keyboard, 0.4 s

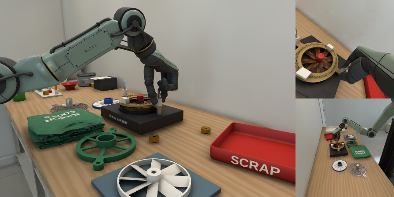R 35 168 680, 0 100 0, 76 0 64, 6, tips 20 37 149, 21 73 151, 8 52 90, -14 48 79. Base. Camera 269, 0 24 97, 100 2 0

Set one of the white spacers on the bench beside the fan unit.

> r6 x6 thumb 0 6 -2 index 1 -6 -2 middle 0 0 -6 ring 1 0 -5
